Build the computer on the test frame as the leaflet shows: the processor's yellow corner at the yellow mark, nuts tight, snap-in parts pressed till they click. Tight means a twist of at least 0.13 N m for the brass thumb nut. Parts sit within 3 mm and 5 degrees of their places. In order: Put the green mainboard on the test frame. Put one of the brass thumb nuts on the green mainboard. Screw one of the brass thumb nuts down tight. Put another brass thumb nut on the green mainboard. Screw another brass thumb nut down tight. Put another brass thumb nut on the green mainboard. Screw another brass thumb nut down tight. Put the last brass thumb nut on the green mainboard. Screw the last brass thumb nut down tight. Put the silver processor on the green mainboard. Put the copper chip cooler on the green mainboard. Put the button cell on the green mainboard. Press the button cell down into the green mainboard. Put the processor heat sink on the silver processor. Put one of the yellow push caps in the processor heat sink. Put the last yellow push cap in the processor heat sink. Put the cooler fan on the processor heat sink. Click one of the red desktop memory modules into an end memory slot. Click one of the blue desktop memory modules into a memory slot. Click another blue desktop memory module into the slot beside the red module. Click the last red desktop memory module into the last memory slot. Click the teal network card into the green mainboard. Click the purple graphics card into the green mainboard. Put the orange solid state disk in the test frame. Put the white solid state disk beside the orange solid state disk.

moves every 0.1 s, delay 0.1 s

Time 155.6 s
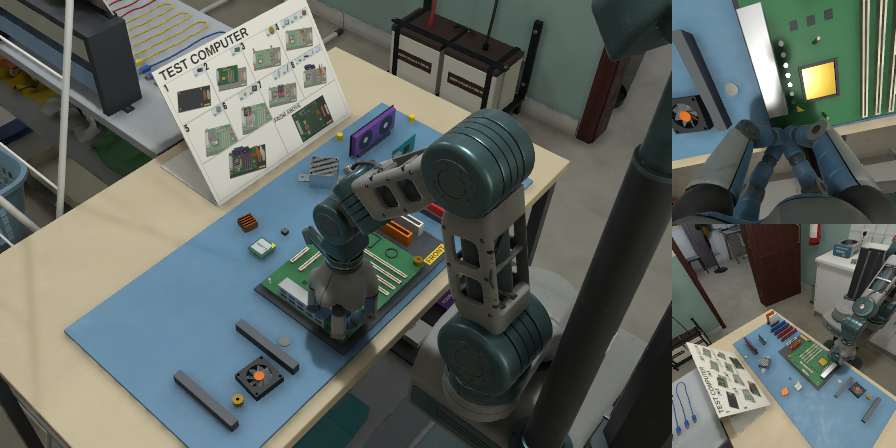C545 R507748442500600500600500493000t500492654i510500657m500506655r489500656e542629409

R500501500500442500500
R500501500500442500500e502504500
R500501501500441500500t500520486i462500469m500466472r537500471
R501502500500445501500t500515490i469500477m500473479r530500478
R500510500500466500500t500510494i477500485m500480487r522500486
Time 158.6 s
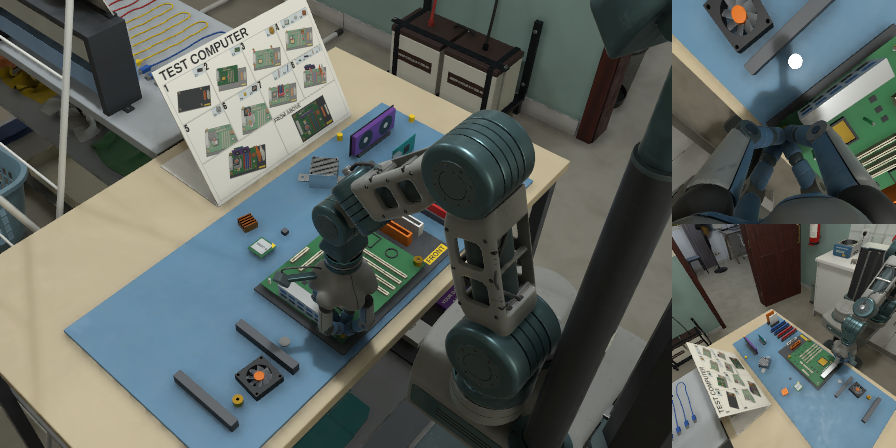C545 R507748442500600500550500587000t500492655i511500658m500506655r488500657e542629409

R500501500500439500500t500497501i496500497m500500499r503500498e502503500
R499501501499439500500
R501500500499439500500m500499499
R500500500500440500500
R500501500500440500500
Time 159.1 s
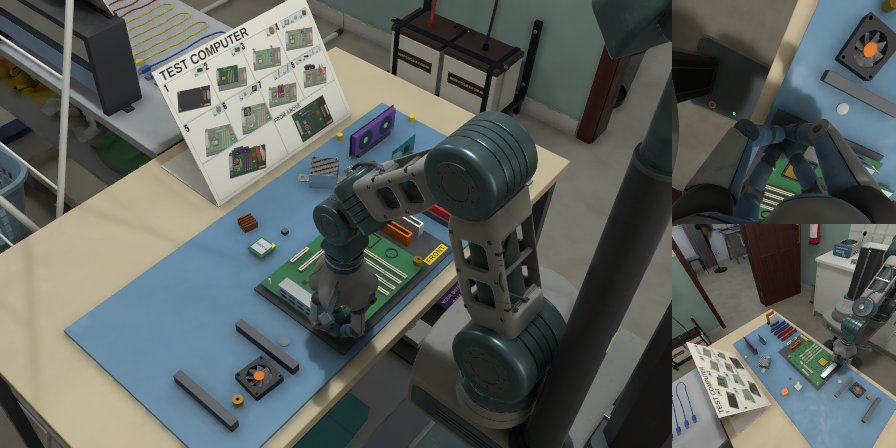C545 R507748442500600500443500582000t500489656i513500658m500507655r486500658e543630409

R500501500500439500500
R500500500500439500500
R500500500500440500500
R500500500500440500500i495500497
R500501500500439500500
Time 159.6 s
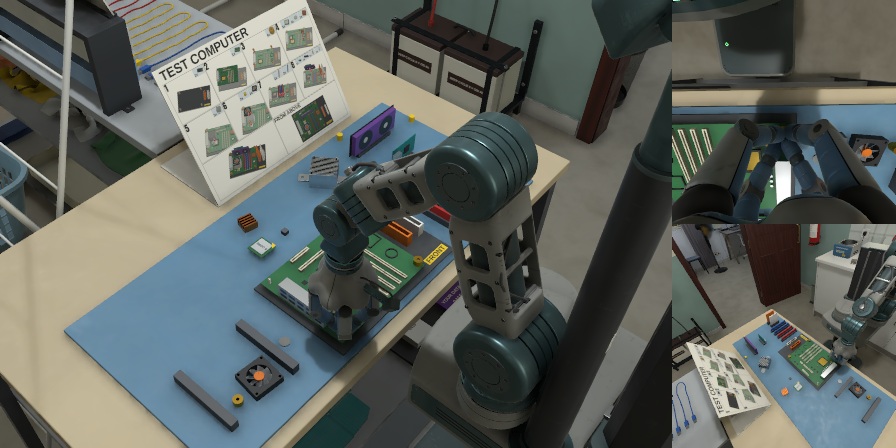C545 R507748442500600500401500485000t500489656i513500658m500507655r486500658e543630409

R500501500500439500500m500499499
R500500500500439500500t500505498i488500494m500492496r511500494
R500500500500440500500t500515491i472500481m500477484r527500481
R500501500500440501500t500518488i468500476m500473479r531500476
R500501500500439501500t500511493i477500484m500481486r522500485
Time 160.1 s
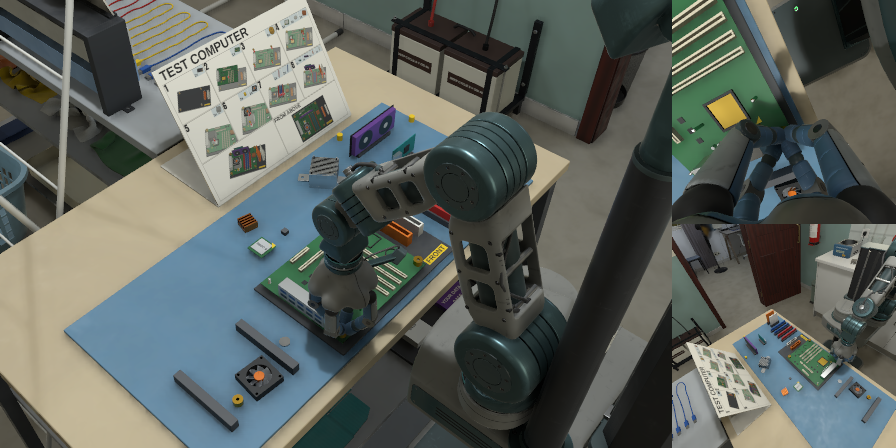C545 R507748442500600499471500404000t500491654i512500657m500506654r488500656e543630409

R500500500501439500500t500504497i486500491m500490493r513500492
R500501500501444500500t500498501i496500498m500499499r503500498
R500509500500464500500t500497502i499500499m500502501r501500499
R501516501500491500500r501500499
R500514501500523500500t500503499i489500495m500494498r510500495
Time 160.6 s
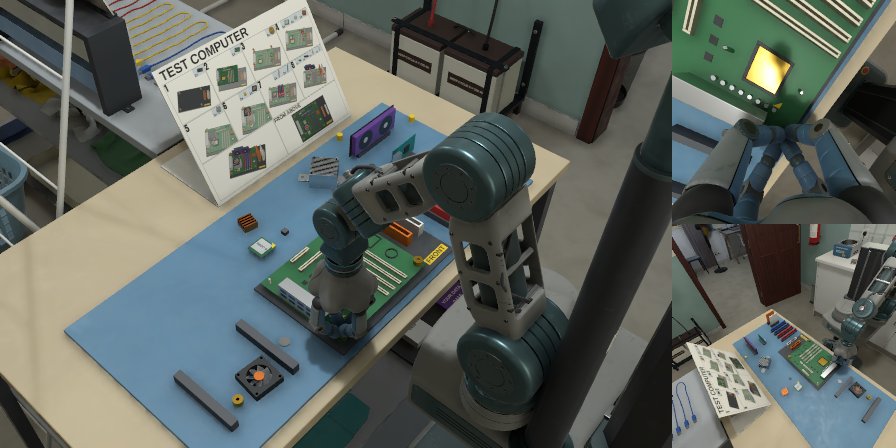C545 R507749442500600500555500417000t500490655i514500657m500507653r486500657e543631409

R500514501500548500500t500512493i475500484m500480488r525500484
R500514500500560499500i476500485m500481489r524500485
R501514500499562499500i475500484m500481489r524500485e493505507
R500513499499562500500t500512494i474500484m500480489r525500485
R500513499499562500500
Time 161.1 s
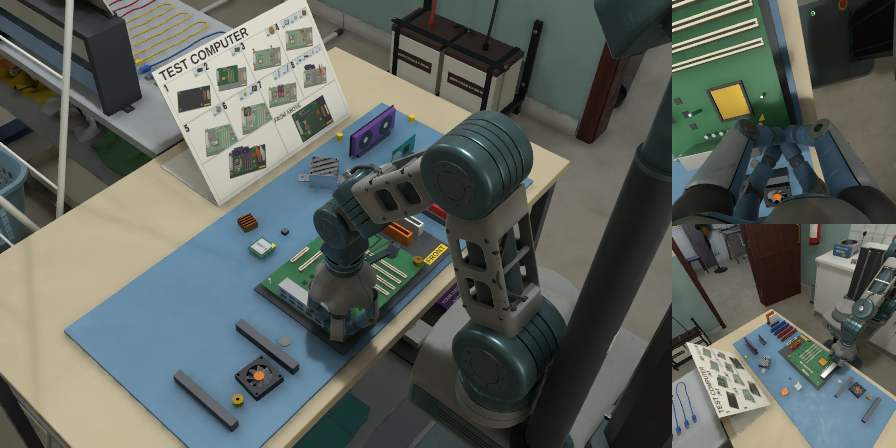C545 R507750443500600500470500405000t500491654i512500656m500505652r488500656e542630410

R500513498499562499500t500513493i473500483m500479488r526500483
R499514498499562499500t500514492i471500482m500478487r528500482
R499513499500563500500t500515491i470500481m500477486r529500481
R499514499500563500500t500516491i469500480m500476485r530500480
R498514499499562500500t500517489i468500478m500475483r531500478e494505507
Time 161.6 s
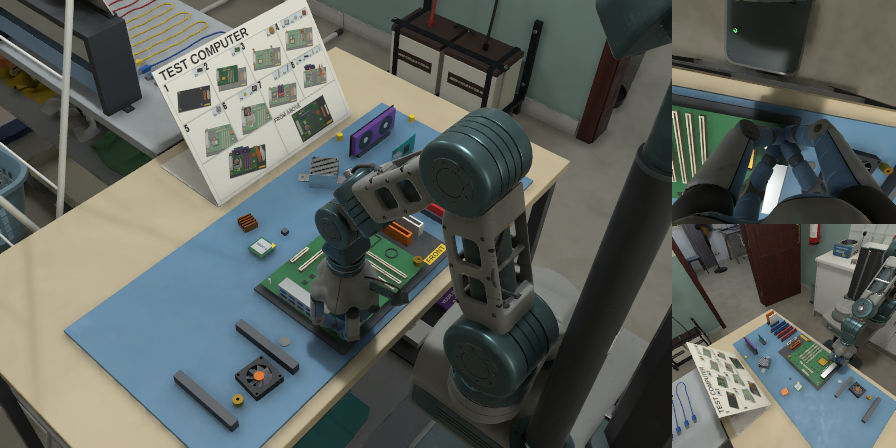C545 R508749442500600501401500486000t500491655i511500656m500504652r488500657e541630410

R497514500499562500500t500516490i469500479m500475484r530500479
R498514500500562500500t500517489i467500478m500475483r531500478
R498514500500562499500i467500477m500474482r532500477
R498515501500563499500t500518489i466500477
R499514501500563500500t500519488i465500475m500473481r534500475e495506506
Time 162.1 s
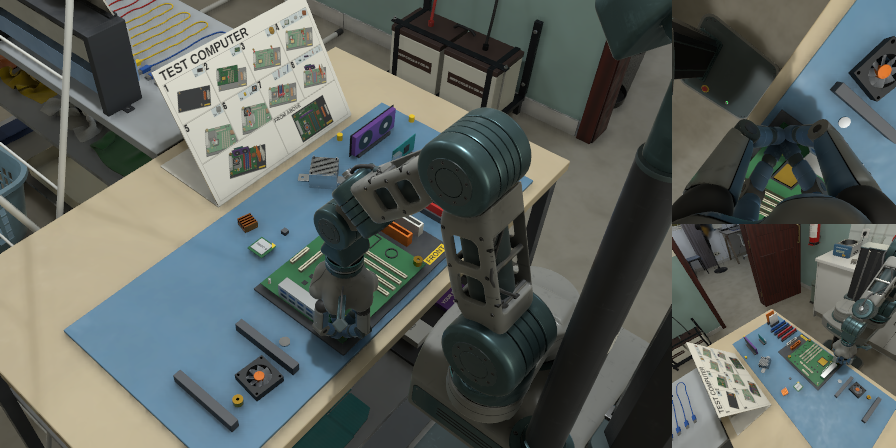C545 R507749442500600500444500583000t500491655i511500657m500504652r489500657e541629410

R500515501500562500500i464500474m500472480e496507506
R500515501500562500500t500520487i464500473m500471478r535500473
R500515500499563499500i463500471m500470477r536500472
R500515500499563500500t500521485i462500470m500469476r537500471
R501515501500563500500t500522485i461500469m500468475
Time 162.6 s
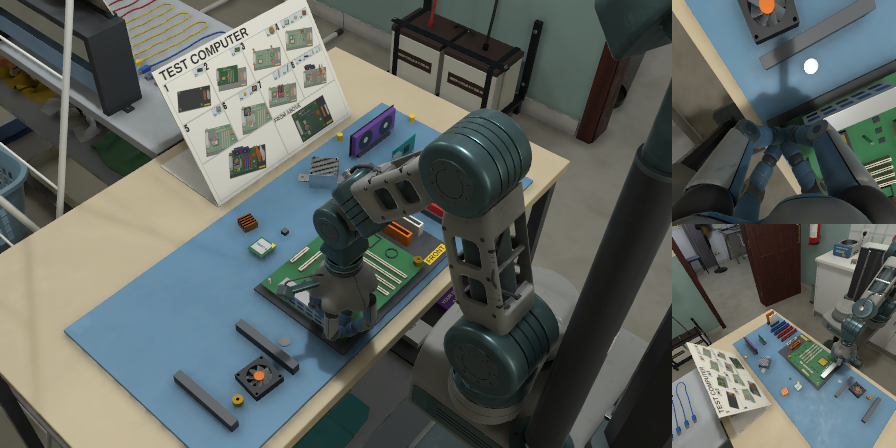C545 R507749442500600500550500586000t500491655i511500657m500504653r489500656e541630410

R501515500500563499500m500468474r538500469
R500515500500563499500t500523484i460500467m500467473r539500468e494505506
R501515500500562500500t500524483i459500466m500466472e494507507
R502515500500562500500r540500467e492505508
R501515500499559499500e492504508
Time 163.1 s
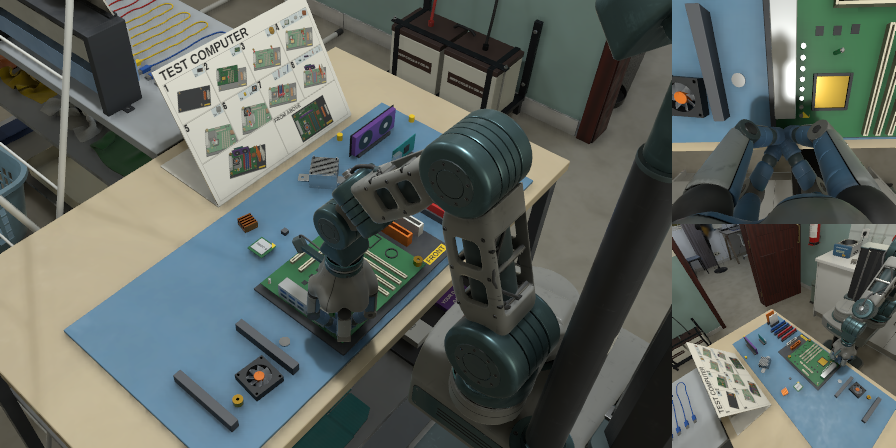C545 R507749442499600501600501492000t500491655i511500657m500504653r489500656e541630410

R501515500499538499500
R501516500500515499500
R502515499500504499500
hold
hold
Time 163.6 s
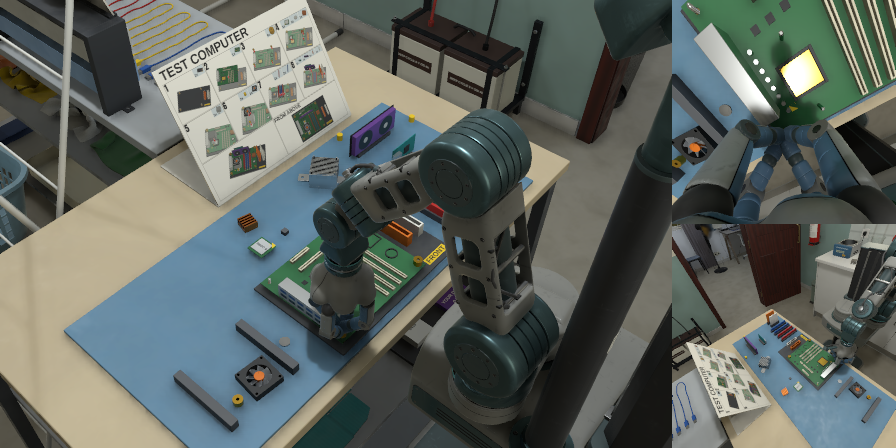C545 R506749443499600501587501451000t500491655i511500657m500504653r489500656e541630410

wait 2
Rt500522484i461500468m500467473r538500469
Rt500516489i468500476m500474481r531500477
R502512499t500511493i475500484m500481488r523500485
R502507499t500505497i484500491m500490494r515500491
R502498499t500499500i493500497m500498500r506500497
R502488499t500496501i498500499m500503502r501500499
R501482499
R500483499
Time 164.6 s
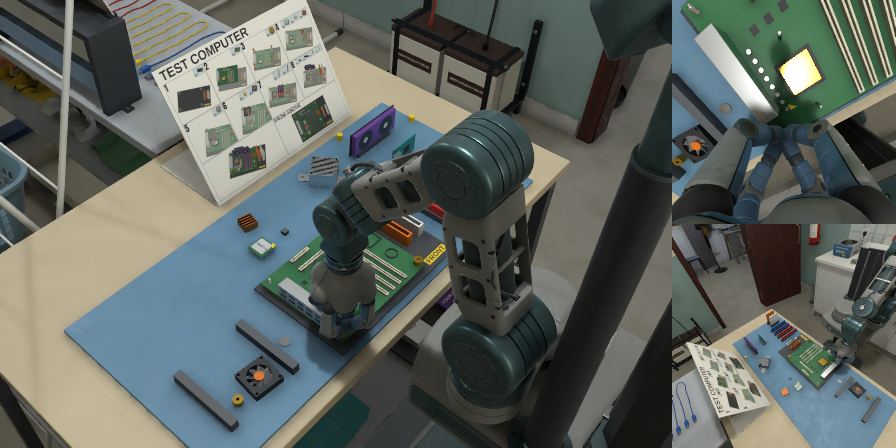C545 R507747442500600500587500450000t500488655i513500658m500505654r486500657e543629408

R500490500t500511494i479500486m500485490r520500487
R500496501t500522486i465500472m500472476r534500473
Rt500524483i461500466m500467470r538500467
Rt500517489i469500476m500475479r530500477
Rt500511494i477500484m500482487r521500485
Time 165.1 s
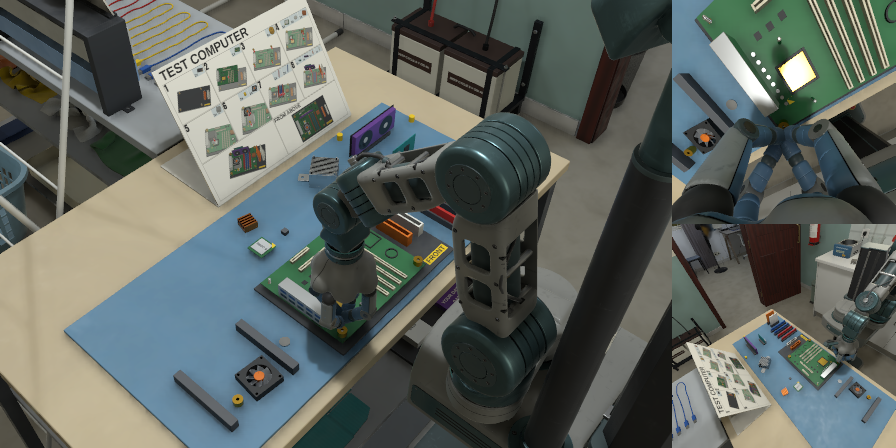C545 R507742442500600500586500450000t500491653i511500656m500504652r489500655e545628405

Rt500505498i486500491m500490493r513500492
Rt500499501i495500497m500499499r504500498
R500501500t500495502i501500500m500504502r498500501
hold
Ri499500499
Rt500511494i481500488m500486490r518500488
Rt500522486i467500474m500471476r532500475
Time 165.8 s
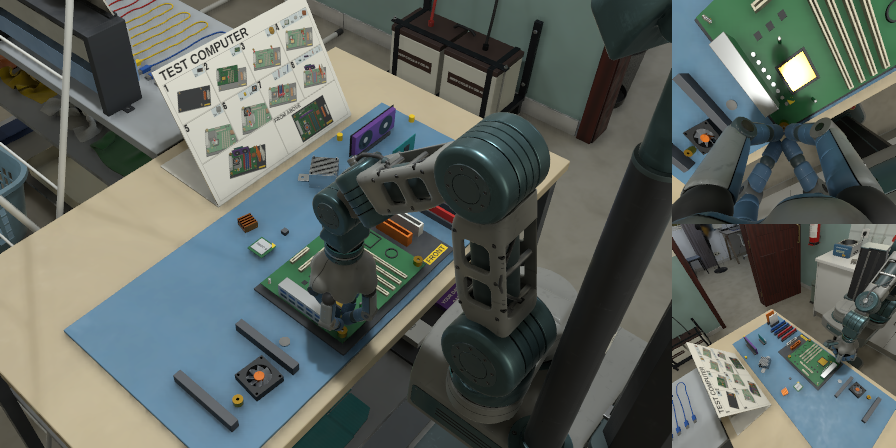C545 R507742442500600500586500450003t500486656i514500657m500508654r485500657e545628406

Rt500524484i464500469m500468471r535500470
Rt500516490i472500478m500475480r526500479
Rt500510494i479500486m500481486r520500486
Rt500492503i510500505m500501500r490500506
Rt500454512i556500512m500542513r437500512
Rt500429509i597500494m500578509r401500493
Rt500433500i593500481m500576504r410500481
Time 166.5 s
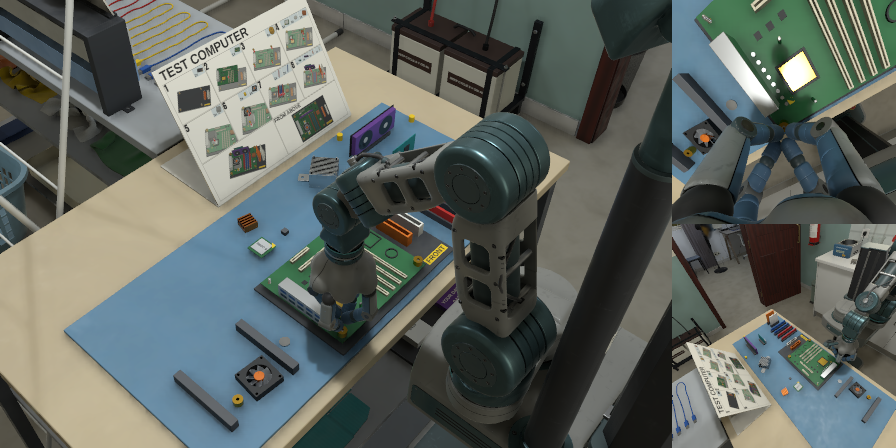C545 R507742442500600500586500450017t500477659i525500662m500513656r473500663e545628406

Rt500461494i553500480m500553493r445500475
Rt500480494i521500488m500527493r478500486
Ri509500494m500512496
Rt500496498i510500492m500504498r494500495
R499497500500498500500t500510499i510500491m500490499r493500493
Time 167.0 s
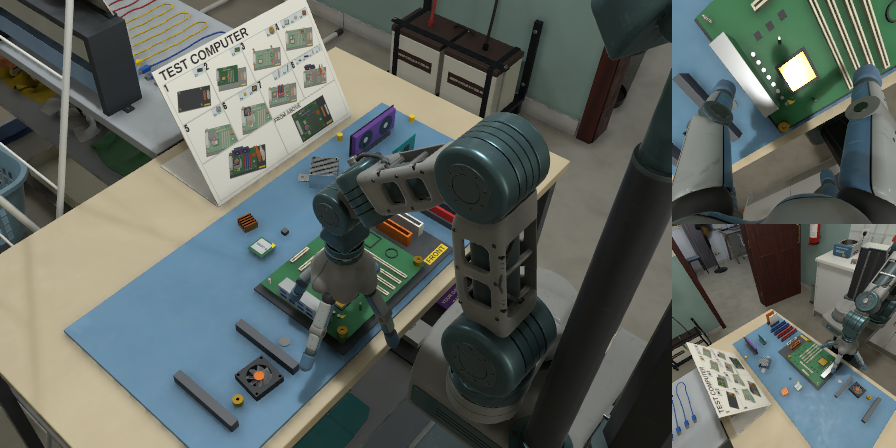C545 R507742442500600500586500450160t500406658i615500646m500594658r383500644e545628406

R497491498500495500500t500512500m500488500
R492488494500487500500t500510499i504500497m500489499
R485491489500475500500t500510499m500489499
R479496485500464500500t500511500m500489500
R474501483500456500500t500512500m500488500
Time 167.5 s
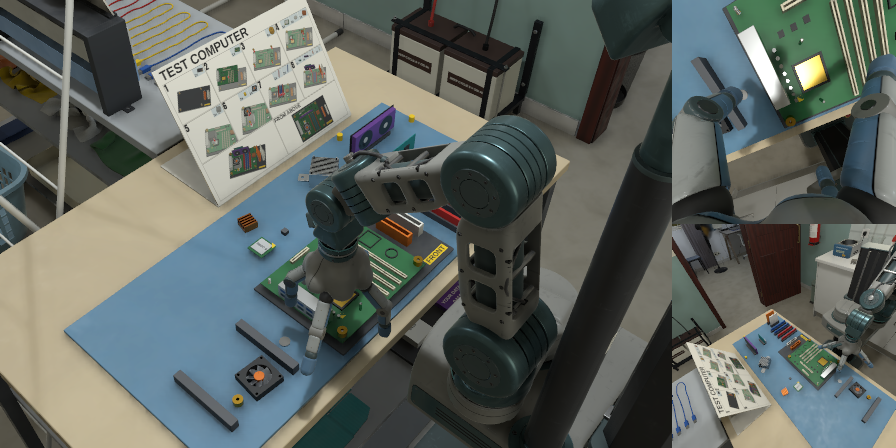C545 R503738440500600500595500469142t500420657i624500638m500581657r376500638e546628404

R472504480500452500500t500512500m500487500
R471506479500451500500t500512500m500488500
R471507480500450500500t500512500m500488500
R471508480499450500500t500512500m500488500e482509499
R471508480499451500500t500512500m500488500
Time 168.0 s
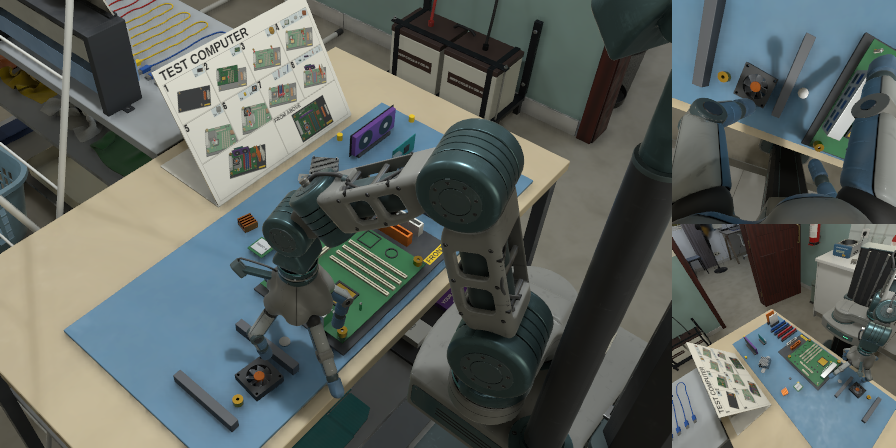C545 R489740429501600501585499553104t500440658i624500638m500562657r375500638e538630404

R472507479500451501500t500512500m500488500
R470507480500450501500t500512500m500488500
R471509479499450501500t500512500m500488500
R473511480499454501500t500512500m500488500
R476514483500460501500t500512500m500488500
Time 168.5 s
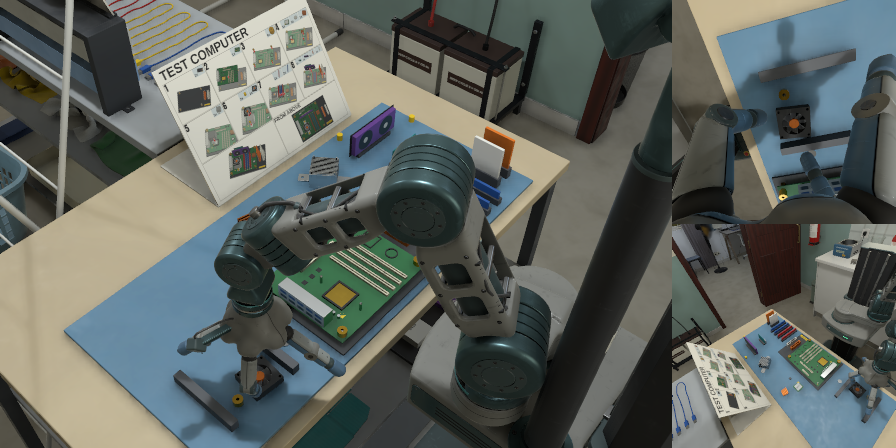C545 R473745418501600500507500600067t500459658i624500638m500545657r375500638e527634403

R482516487500469500500t500513500m500488500
R489517493500481500500t500508500m500488500
R495513497500490501500t500506500m500489500
R499507499t500504499i499500501m500496499r501500501
Rt500502500i499500500m500497500
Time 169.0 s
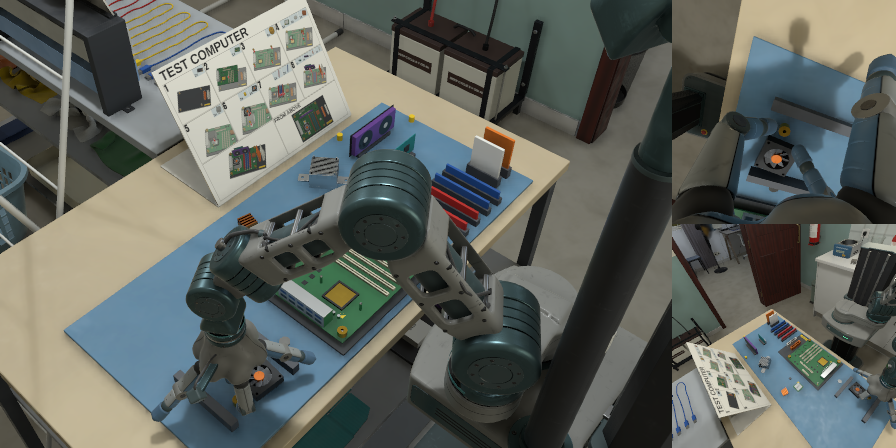C545 R464753413501600500459500591033t500475658i624500638m500527658r375500638e517639403

Rt500503499m500496499
Rt500500501i500500499m500498500
Rt500499500
Rt500499500i499500501
R500499500i499500502r500500499
hold
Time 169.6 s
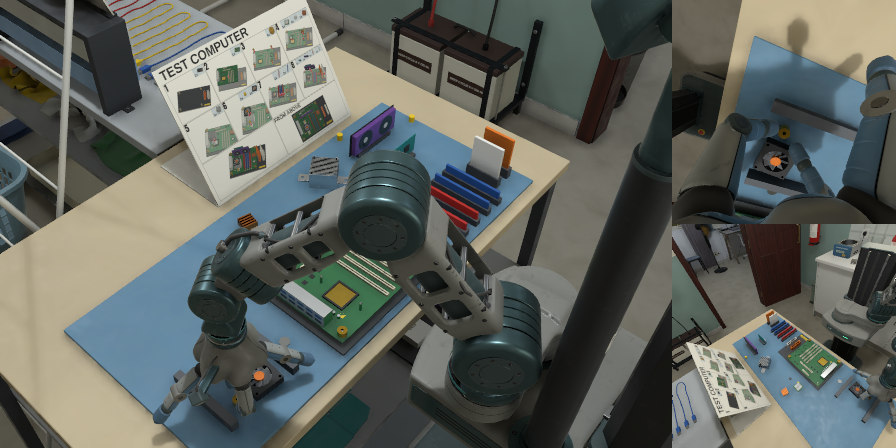C545 R464753412500600500459500591027t500477657i623500638m500523657r376500639e517639403

Ri501500499
hold
Rr499500500
hold
hold
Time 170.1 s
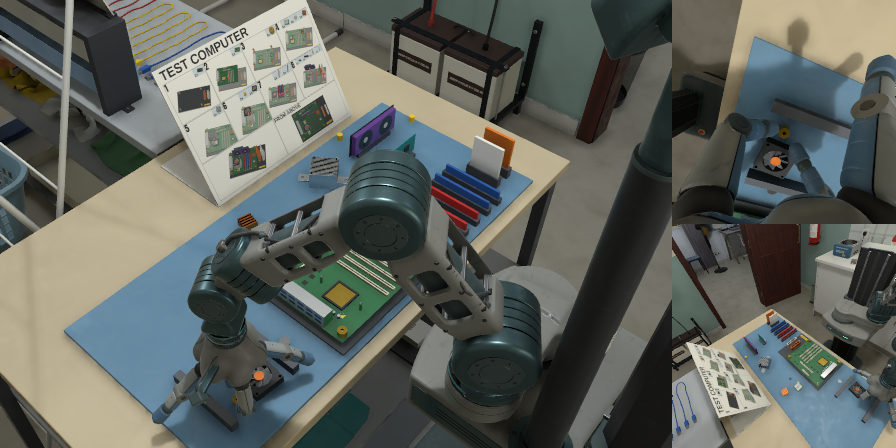C545 R464753412500600500459500591027t500477657i624500638m500523657r376500638e517639403

hold
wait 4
R500504500
R500509500
R500511501
R500509501
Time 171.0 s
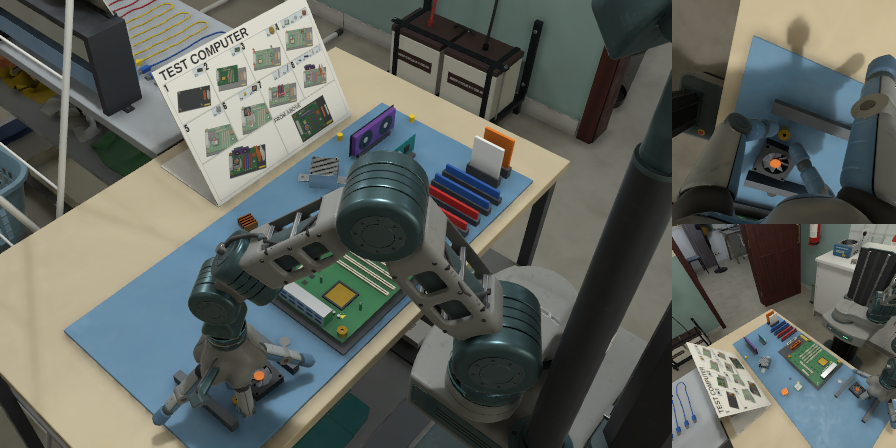C545 R464755412500600500459500591027t500477657i624500638m500523657r376500638e516640403

R500505500499500500500
hold
hold
Rt500505500m500496500
hold
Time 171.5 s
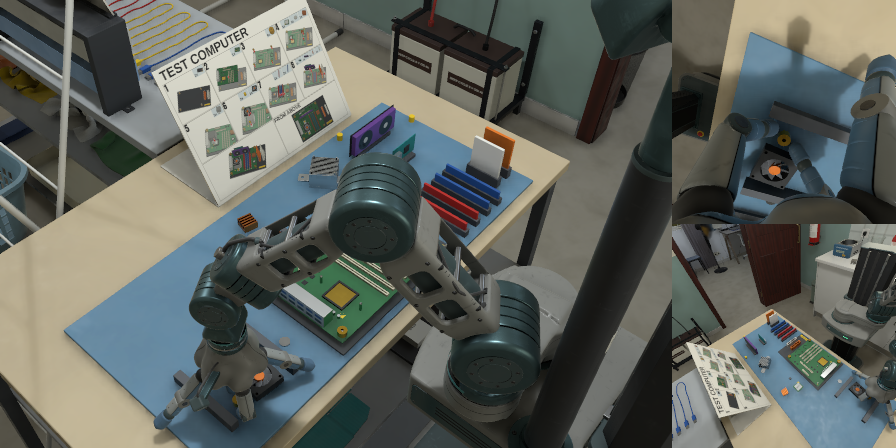C545 R464757412500600499459501591027t500477657i624500638m500523657r376500638e514641403

Rt500505500m500496500
Rt500505500m500496500
Rt500505500m500496500
Rt500500499m500499500
Rt500503498m500495497r501500501
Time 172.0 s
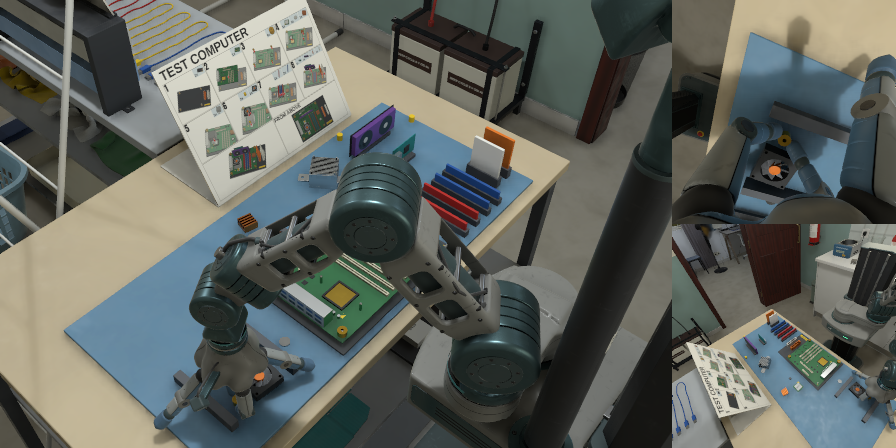C545 R464757412500600499459501591015t500484658i624500638m500518658r376500638e515641403

Rt500507496i497500503m500489494r504500504
Rt500510495i493500506m500485492r507500506
Ri493500506r507500506
Ri493500505r507500505
Ri493500505r507500505
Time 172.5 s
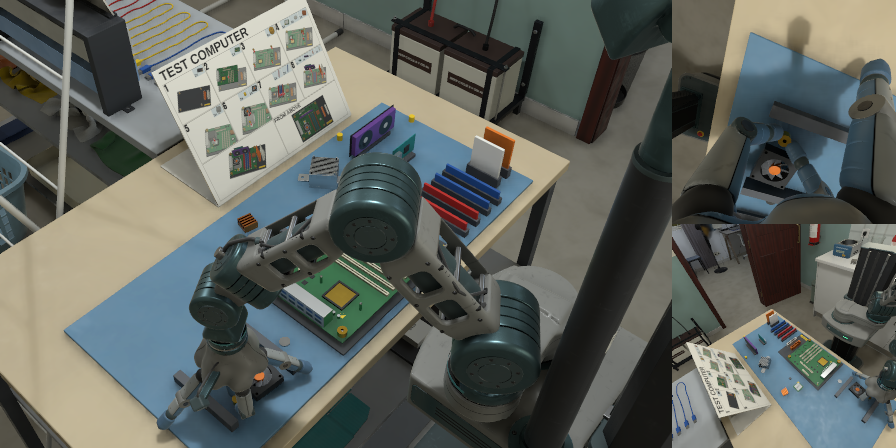C545 R464757412500600499459501591012t500485656i618500643m500517656r381500643e514641404

Ri493500505r507500505
R500499500i493500505r507500505
R500492500i493500505r507500505
R500483502500499500500i493500504r507500504
R502476510500493500500
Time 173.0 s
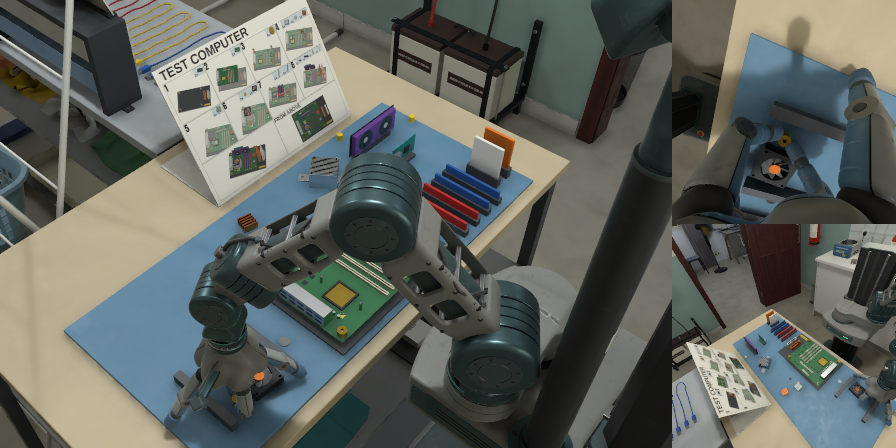C545 R464756412500600499459501591012t500485656i608500650m500517656r392500651e515640403

R503474520500485500500e515491505
R505478534500474500500t500508496i496500502r504500502
R508484545500465500500i495500502r505500502
R509490553500460499500
R509492556500456499500i496500502r504500502
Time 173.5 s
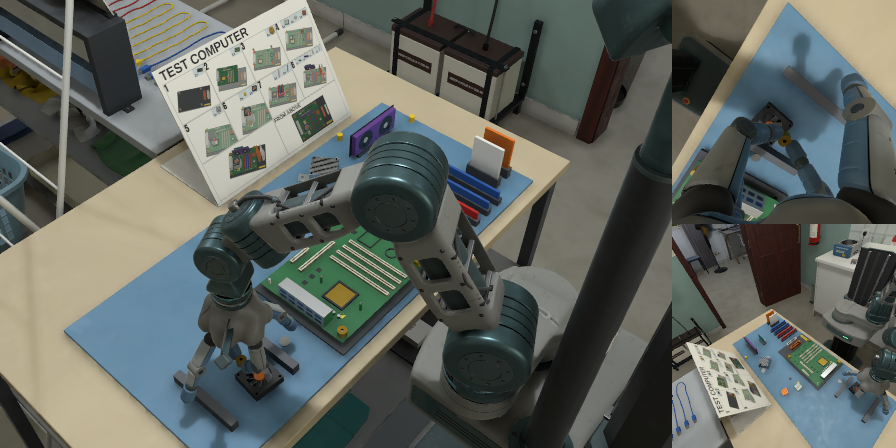C545 R467744426500600499429500570012t500485656i601500654m500517656r399500654e521636408

R510493557501455500500
R510493558501455500500
R509495556500457499500
R508498552500460499500e494504526
R507503543500466500500e495506522
